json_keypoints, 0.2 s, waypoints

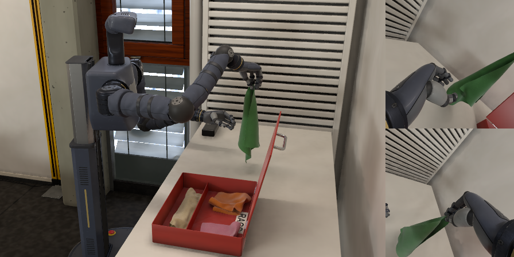R 633 -55 1203, 30 13 -95, 72 62 31, 0, tips 13 41 125, 20 51 126, 4 51 126, -13 47 122, -28 49 110. L 539 64 982, 55 -82 -19, -84 -54 -8, 32, tips 15 -23 125, 21 -71 126, 4 -70 125, -13 -71 122, -28 -73 109. Base. Camera 482 -1881 1747, -5 92 -38, 100 6 0
{"right": {"points": [596.9, -70.4, 1316.2, 625.4, -61.0, 1199.6, 639.8, -48.5, 1205.8], "thumb": [13.0, 40.7, 125.3], "index": [20.3, 51.3, 125.9], "middle": [3.9, 51.4, 126.1], "ring": [-13.0, 47.0, 122.1], "little": [-27.6, 48.5, 109.6]}, "left": {"points": [473.7, 161.5, 1004.7, 517.7, 49.5, 980.2, 561.2, 77.8, 984.3], "thumb": [15.2, -23.3, 124.6], "index": [21.0, -70.5, 125.7], "middle": [3.8, -70.3, 125.3], "ring": [-12.6, -70.7, 121.8], "little": [-27.6, -73.2, 109.2]}, "base": [0.0, 0.0, 0.000]}

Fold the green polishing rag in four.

{"right": {"points": [598.6, -74.4, 1316.6, 625.5, -62.0, 1199.8, 638.7, -48.3, 1206.0], "thumb": [17.1, 65.0, 115.9], "index": [19.6, 38.2, 121.0], "middle": [4.6, 45.0, 122.6], "little": [-27.5, 48.5, 109.6]}, "left": {"points": [476.6, 159.4, 1003.0, 517.5, 46.1, 979.3, 561.7, 73.2, 983.0], "thumb": [15.4, -23.0, 123.8], "index": [20.9, -69.8, 125.9], "middle": [3.8, -70.3, 125.9], "little": [-27.5, -73.0, 109.2]}}
